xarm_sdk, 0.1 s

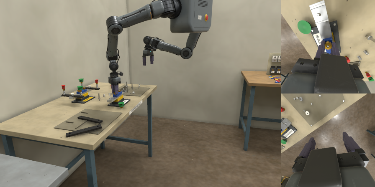R 457 -77 271, 0 0 -100, 0 -100 0, 94. L 444 351 97, 0 0 -100, 100 -4 0, 24. Base. Camera -776 1402 544, 64 -71 -28, -75 -66 -3
right.set_servo_cartesian([456.5, -77.3, 270.9, 180.0, 0.0, 0.0])
right.set_gripper_position(850)
left.set_servo_cartesian([444.2, 350.8, 97.4, -179.9, 0.0, 87.4])
left.set_gripper_position(216)
base.move(0.0, 0.0, 0.0)

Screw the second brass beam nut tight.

left.set_servo_cartesian([444.5, 350.9, 97.6, -180.0, 0.0, 81.3])
left.set_gripper_position(315)
base.move(0.1, -0.2, 0.0)
